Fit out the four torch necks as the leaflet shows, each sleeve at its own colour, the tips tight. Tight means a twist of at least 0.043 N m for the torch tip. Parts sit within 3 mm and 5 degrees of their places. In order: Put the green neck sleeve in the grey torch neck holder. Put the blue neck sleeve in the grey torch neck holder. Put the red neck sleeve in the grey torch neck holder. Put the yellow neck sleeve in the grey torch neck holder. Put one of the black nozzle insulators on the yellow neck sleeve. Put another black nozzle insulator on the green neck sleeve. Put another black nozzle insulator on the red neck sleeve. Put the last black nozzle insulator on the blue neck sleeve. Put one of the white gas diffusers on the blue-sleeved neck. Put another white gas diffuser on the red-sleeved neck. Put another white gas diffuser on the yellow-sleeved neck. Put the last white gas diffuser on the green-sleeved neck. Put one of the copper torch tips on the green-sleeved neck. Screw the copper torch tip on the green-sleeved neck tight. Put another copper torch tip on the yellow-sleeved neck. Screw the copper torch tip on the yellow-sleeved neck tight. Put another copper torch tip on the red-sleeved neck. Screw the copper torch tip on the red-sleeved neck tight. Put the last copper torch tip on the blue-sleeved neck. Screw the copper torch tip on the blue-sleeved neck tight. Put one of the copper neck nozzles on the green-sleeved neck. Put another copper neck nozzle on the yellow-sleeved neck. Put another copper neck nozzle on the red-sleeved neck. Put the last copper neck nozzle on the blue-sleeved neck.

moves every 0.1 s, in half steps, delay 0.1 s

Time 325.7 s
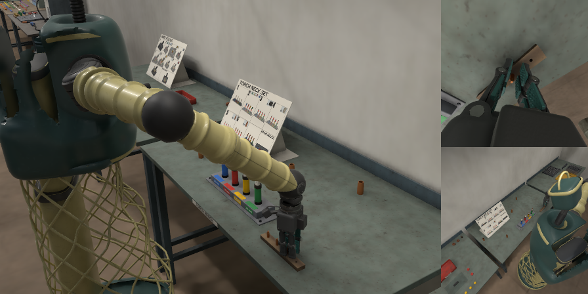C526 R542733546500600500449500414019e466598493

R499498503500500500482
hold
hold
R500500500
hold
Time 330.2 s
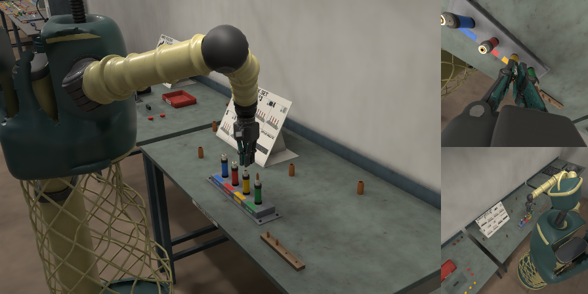C526 R514700634499600499578500438008e500574536

R501504502
hold
hold
hold
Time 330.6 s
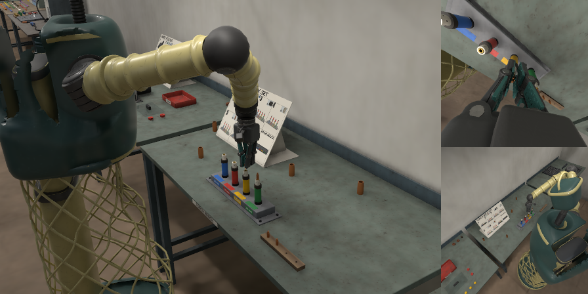C526 R515701634499600499578500438008e500574537

R497500499
R497502499
hold
R498502501
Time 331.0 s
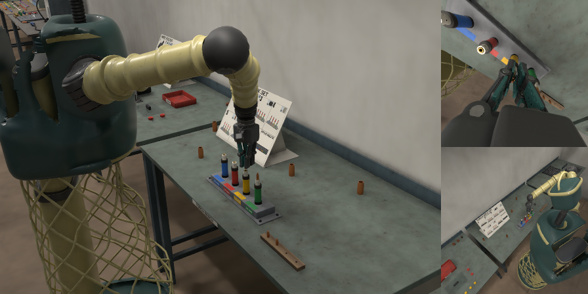C526 R514701633500600499578500438008e500574537

R498502501
R500502500
R500502500
hold
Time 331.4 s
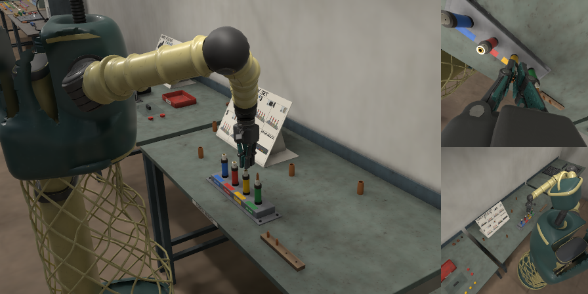C526 R514702633500600499578500438008e500574537

hold
R499502503
hold
hold
R500500500
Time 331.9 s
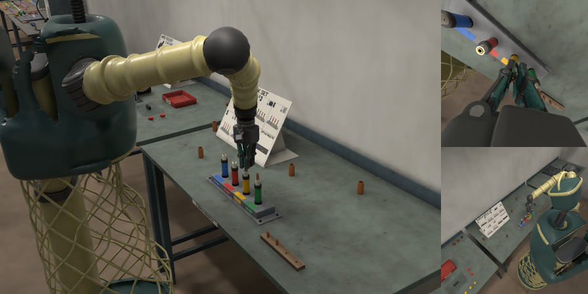C526 R514702634500600499578500438008e500575537

R500502500
hold
hold
hold
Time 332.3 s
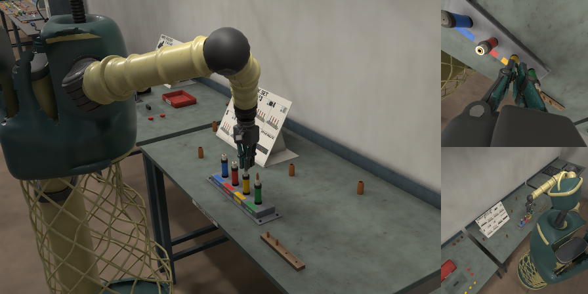C526 R514702633500600499578500438009e501575537

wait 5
R500500500500502500500
R500500500500506500500
R500500500500510500500
R500502500500516500500
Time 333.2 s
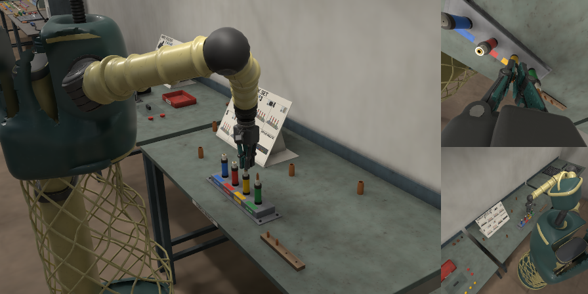C526 R514702633499600499576500435008e500575537

R502502499500526500500
R501502497500534500500
R501504497500536500500
R501504497500536500500
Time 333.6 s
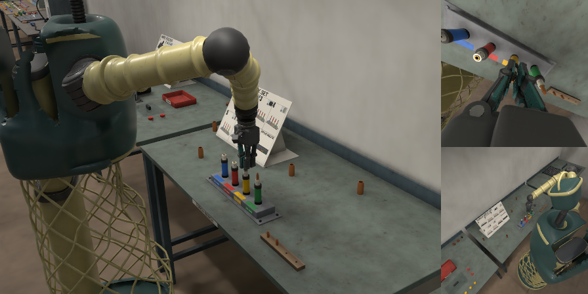C526 R515702633499600500561500421008e500575537

R501502497500538500500
R501502497500538500500
R501502497499538498500
R501502497499538498500e498508494
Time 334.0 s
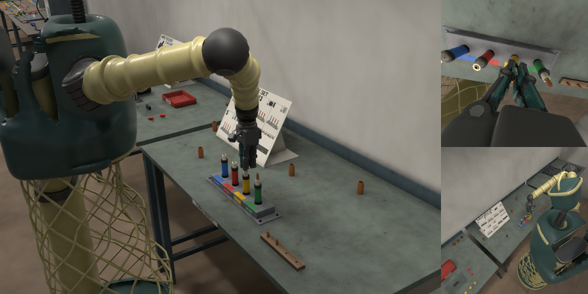C526 R515702632499600500536500407008e500575536

R501502497500538500500
R500502496500538500500
R500502496500536500500
R500502496500536500500
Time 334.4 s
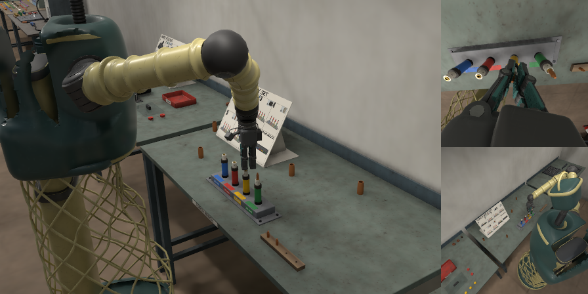C526 R515702631500600500508500400008e499576535

R499502496500538500500
R499502496500538500500
R499502496500536500500
R499502496498536501500
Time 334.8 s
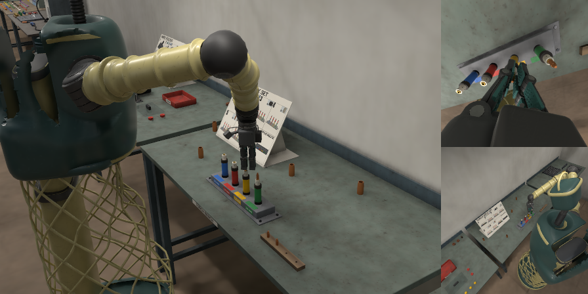C526 R515702631499600500480500402008e499576534

R499502496498538501500
R499502496499538498500
R499502496499538498500e499508492
R499502496500538500500
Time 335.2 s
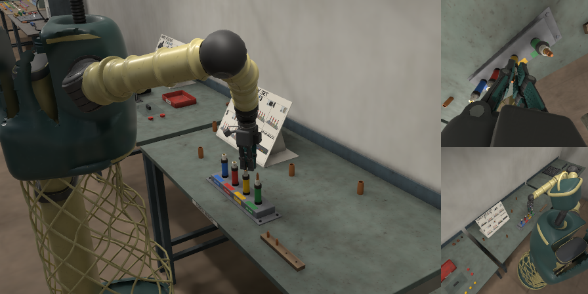C526 R515702630500600500453500412008e498576533

R499502496500536500500
R497502497498536501500
R497502497498536501500
R497502497500536500500
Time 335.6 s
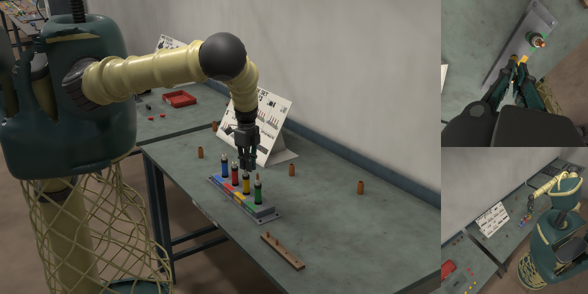C526 R514703629500600500430500429008e498577532

R497502497500538500500
R497502497498538501500
R497502497498536501500
R497502497500536500500
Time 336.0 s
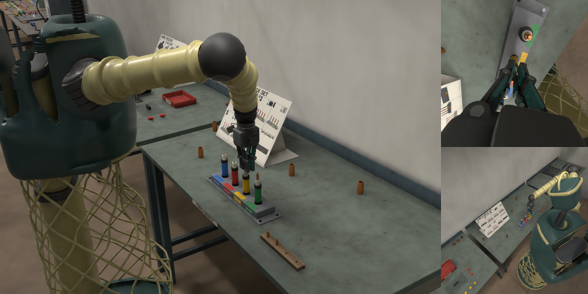C526 R514703629499600500413500451008e498577531

R495502498500538500500
R495502498498538501500
R495502498498536501500e499508496
R496502500500536500500
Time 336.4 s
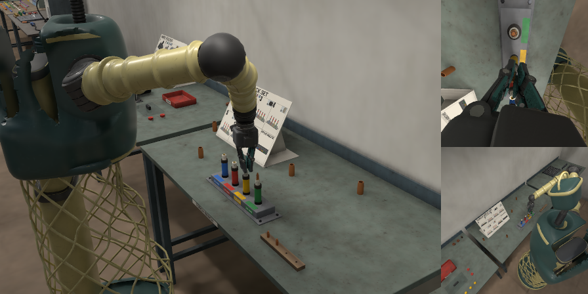C526 R513703629500600500402500478008e497577531

R496502500500538500500
R496502500498536501500
R496502500498536501500
R496502500500538500500
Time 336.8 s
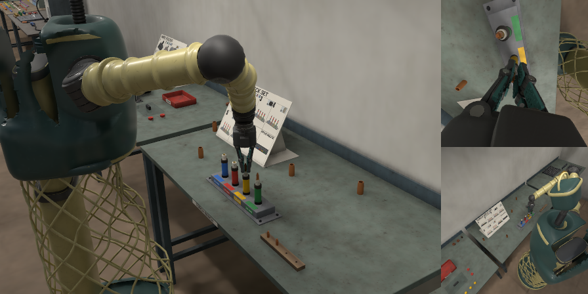C526 R512703629500600500400500506008e497578530

R496502500500538500500
R496502500500536500500
R496502500498536501500
R496502500498536501500e501508497
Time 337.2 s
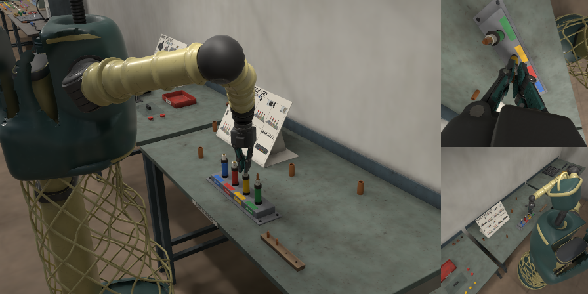C526 R511703629500600500406500534008e497578530

R496502500500538500500
R496502500500538500500
R496502500498536501500
R496502500498534501500
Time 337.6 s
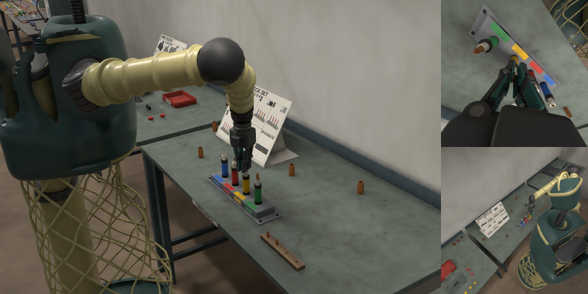C526 R511703629500600500420500559008e497579529

R496502500498522501500
R497502499
hold
hold
R497502499500506500500
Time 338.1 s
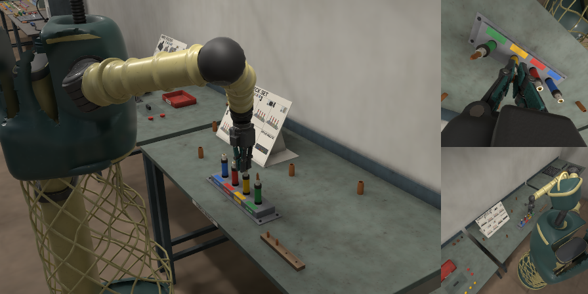C526 R510703630500600500428500570008e497579530

R497502499500516500500
R496502501498526501500
R496502501498532501500
R496502501501534502500
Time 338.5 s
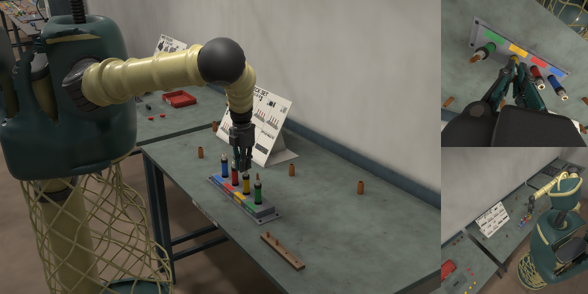C526 R510703630500600500437500578008e497579530

R497502503501534502500
R497502503498536501500e504508500
R497502503498536501500
R497502503500534500500
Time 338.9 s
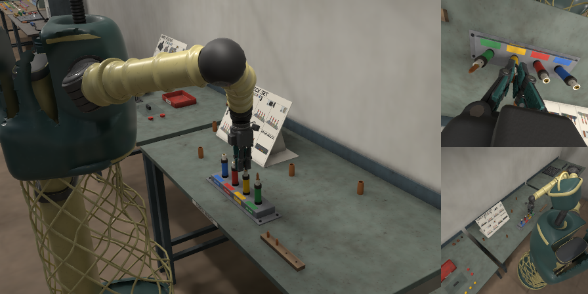C526 R510703630500600500460500592008e498580530

R497502503500534500500
R497502503500536500500
R497502503501536502500
R497502503501536502500
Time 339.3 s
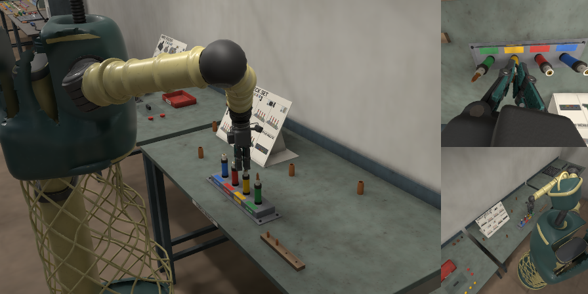C526 R510703631501600500486500599008e498581530

R497502503498534501500
R498502505498534501500
R500502504500536500500
R500502504500536500500
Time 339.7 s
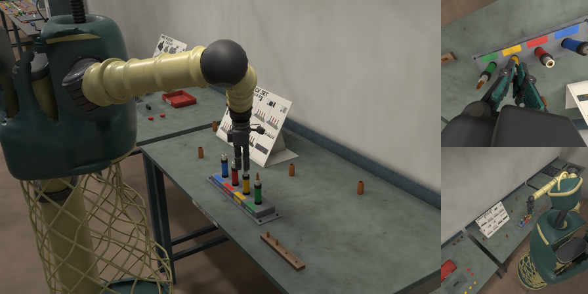C526 R510703632500600499513501599008e499581531

R500502504500534500500
R500502504500534500500e501510497
R500502504500536500500
R500502504501536502500
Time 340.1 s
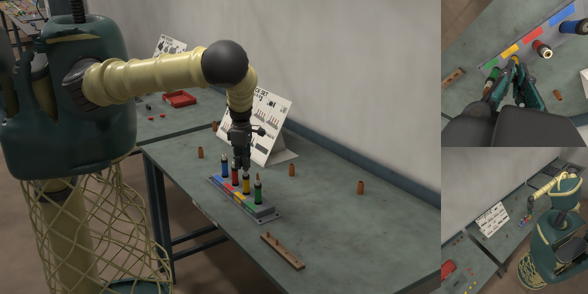C526 R510703633500600499539501592008e499582531

R501502504501536502500
R501502504500534500500
R501502504500534500500
R501502504500536500500
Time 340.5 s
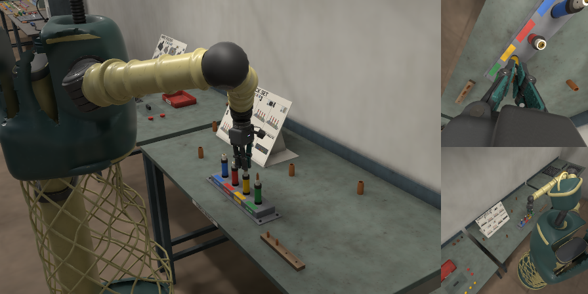C526 R510703633500600499563501578008e499582531

R501502504500536500500
R501502504500534500500
R501502504500534500500
R501502504500536500500e500510496
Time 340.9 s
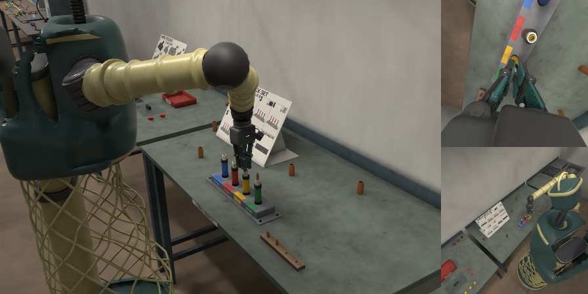C526 R511703634500600499581501558008e500583532

R501502504500534500500
R501502502502528499500
R501502502502520499500
R499502503500510500500
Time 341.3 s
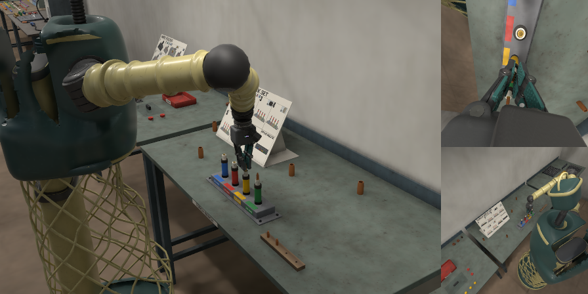C526 R512703634500600500593500536008e500584531

hold
hold
R500500500500500500500
hold
hold
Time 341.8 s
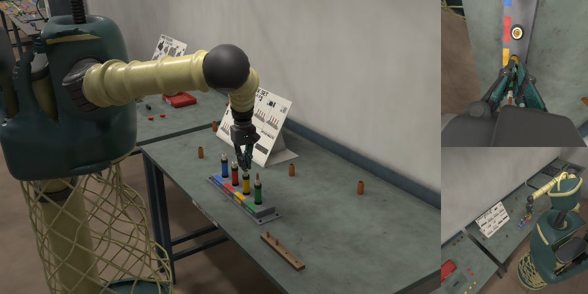C526 R512703634500600499595500532008e500584532

hold
R499500503500500500514
hold
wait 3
R500500500
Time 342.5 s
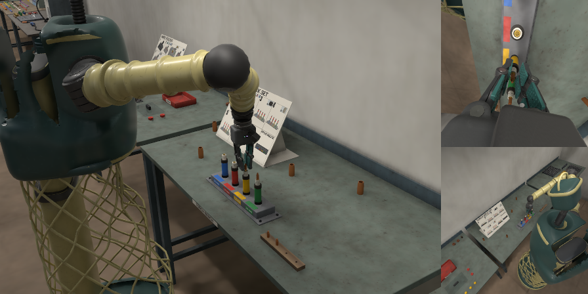C526 R512703634500600499595500532024e500584532

R500498500500498500500
R498500501500486500500
R496500500501470502500
R495500498501448502500
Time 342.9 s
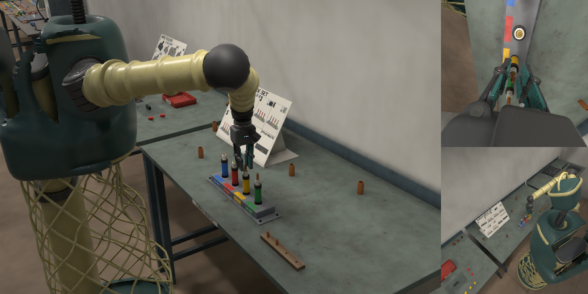C526 R511703634500600499592500539023e500584532

R494500496500428500500
R494500496500416500500
R493500494500408500500e495498493
R493500492500404500500
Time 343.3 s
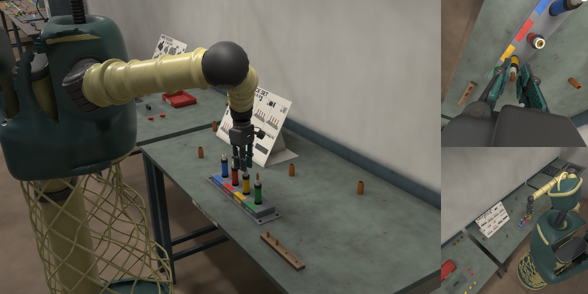C526 R510703633500600500556501583023e499582532

R497500491500404500500
R498498490500402500500
R501498491500402500500e493496494
R502500493500404500500
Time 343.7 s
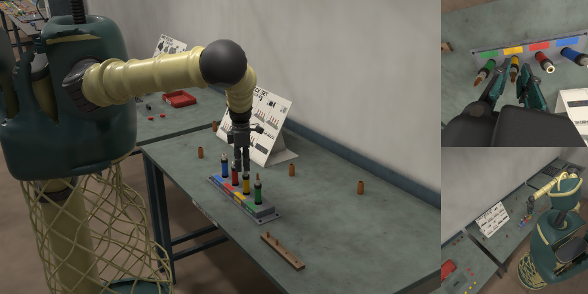C526 R509703631500600500485500599023e498581530

R504500492501404502500
R506500493501402502500
R507500495500402500500e497496499
R507500495500404500500
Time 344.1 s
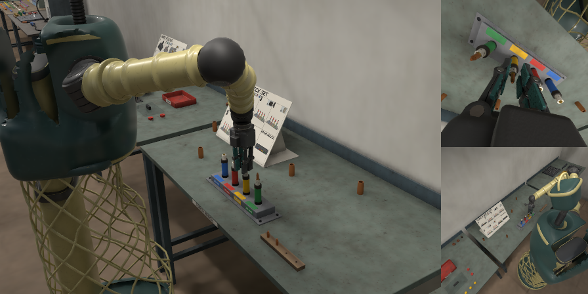C526 R511703629500600500422500562023e497579530

R508498497500404500500
R508498499500404500500
R509500501500404500500e503498503
R510500505500402500500
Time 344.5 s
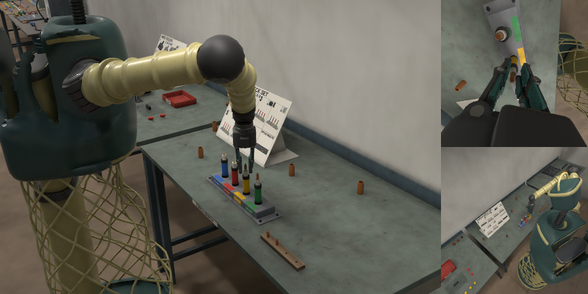C526 R512703628500600500400500493023e497578530

R510500505500402500500
R508500505500404500500e503498508
R507500508500404500500
R503500509500402500500
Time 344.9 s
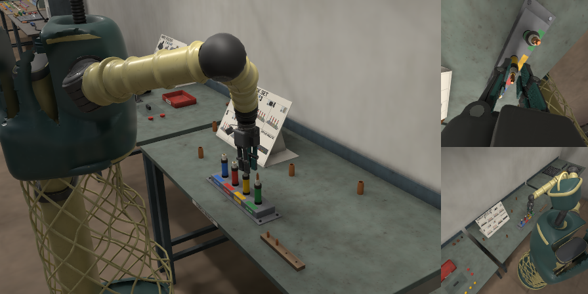C526 R514703629500600500432500427023e498577532

R503498509500400500500
R502500510500398500500e505500509
R500500511500398500500
R497500510500400500503
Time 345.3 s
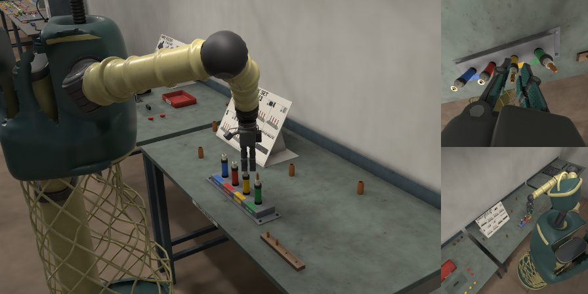C526 R515703631500600500503500400023e499576534

R497498510500408500500
R495498508500420500493e504500505
R496500506500442500500
R497500503500462500490
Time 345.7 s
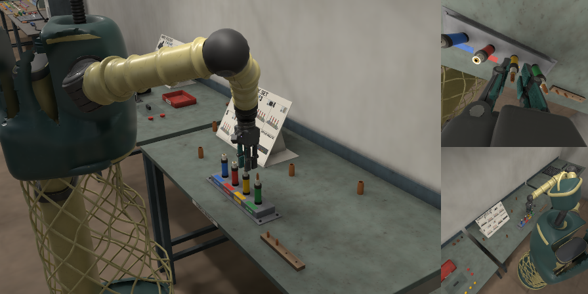C526 R515703633500600500563500423018e500576536

R499500503500478500500
R499500503500488500485
R499500503500494500500
hold
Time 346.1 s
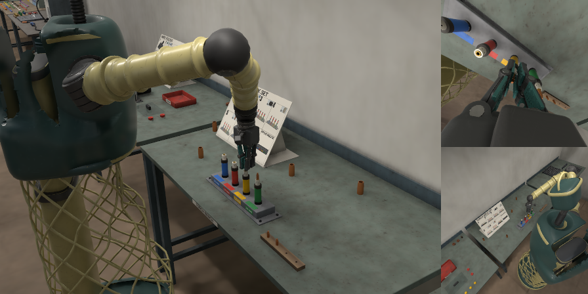C526 R514703633500600500575500434009e500575537

hold
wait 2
R500500500500510500500
R500500500500520500500
R501500497500532500500
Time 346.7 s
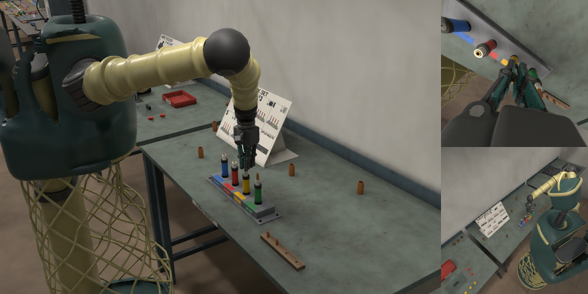C526 R514703633500600500573500431008e500575537

R501500497500542500500
R501500497500552500500
R500498496500560500500e497506492
R500498496500564500500
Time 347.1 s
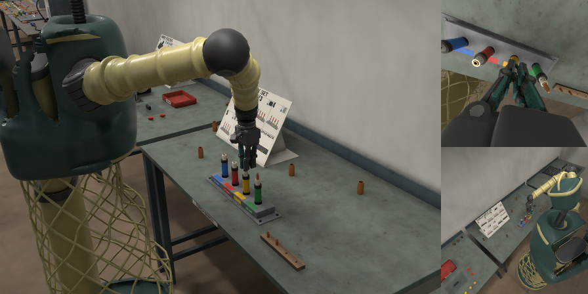C526 R515703633500600500548500412008e500575536

R500498494500564500500
R500498494500564500500
R500498494498564501500
R498498494498564501500
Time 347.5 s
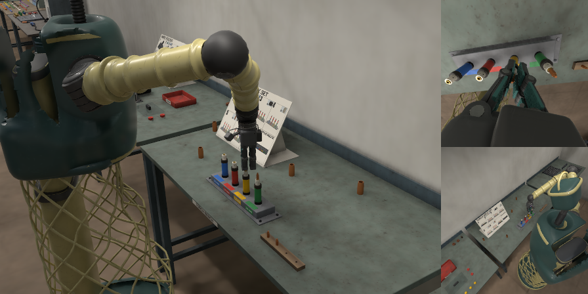C526 R515703631500600500501500400008e499576534

R498498494500564500500e494506489
R497498492500564500500
R495498493500564500500
R496498495498564501500
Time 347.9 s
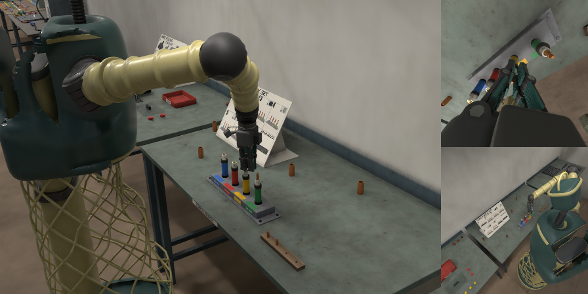C526 R515703630500600500453500412008e498577532

R496498495498564501500
R494498496500562500500e497506491
R494498496500562500500
R494498496500564500500
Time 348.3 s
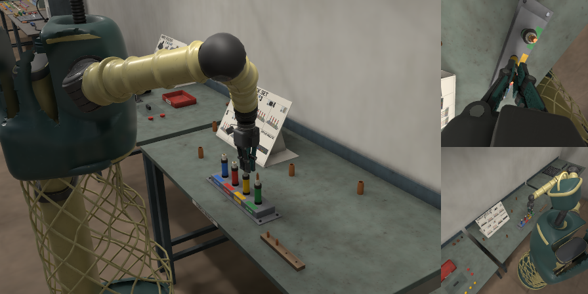C526 R514703629500600500417500445008e498577531

R493498498498564501500
R493498498498564501500
R494498500500564500500e498506494
R494498500500564500500
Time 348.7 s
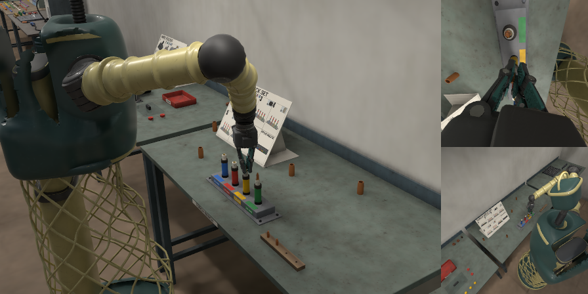C526 R513703628500600500400500491008e497578530

R494498500500564500500
R494498502500564500500
R494498502500564500500
R495498504500564500500e499508498
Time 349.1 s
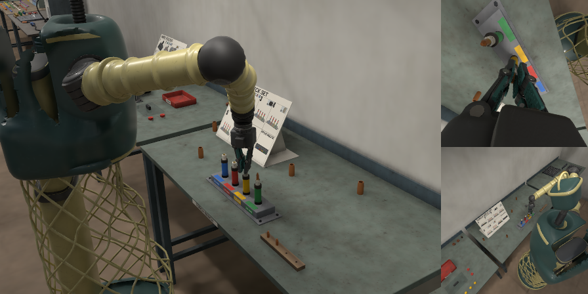C526 R511703629500600500408500540008e497579530

R495498504500564500500
R495498504500564500500
R496498506500564500500
R496498506500564500500
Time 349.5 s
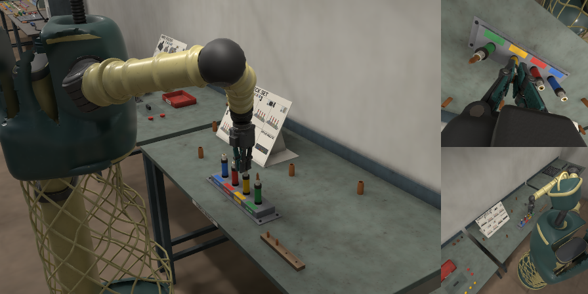C526 R510703630500600500438500579008e497580530

R498498505500564500500e503508501
R498498505500564500500
R498498507500564500500
R500498506500564500500
